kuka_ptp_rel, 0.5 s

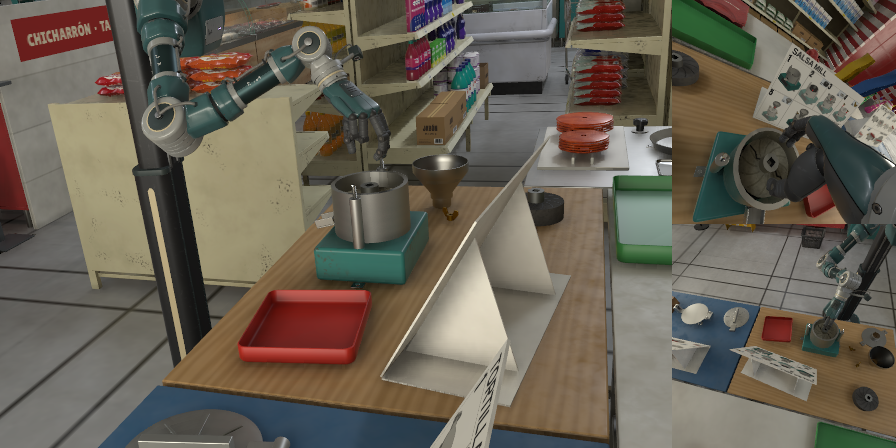R joints 12 42 1 109 21 -90 43, 514 -390 230, 0 2 -100, 81 -58 -1, 57, tips 15 11 124, 24 83 125, 6 83 126, -10 40 66, -22 39 60. Torso joints 841. Base. Camera 690 -1708 588, -17 92 -36, 98 15 -9

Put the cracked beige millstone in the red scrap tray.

PTP_REL {A1 -0.77, A2 0.11, A3 0.10, A4 -1.99, A5 -0.76, A6 1.99, A7 -0.57}
GRIP(57.4)
